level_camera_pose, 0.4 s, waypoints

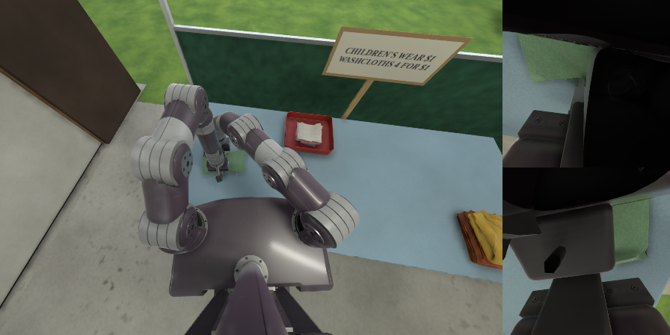R -151 816 443, 1 99 -16, -100 0 -4, 2. L -154 820 350, 0 100 -1, 100 0 2, 8. Base. Camera 835, 0 91 42, 100 0 0
R462704361501599484400500496002 L462705337500600499600500502008 B500500500

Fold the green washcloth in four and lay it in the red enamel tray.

R462701361501599484400500496000 L462701337500600500600500502007
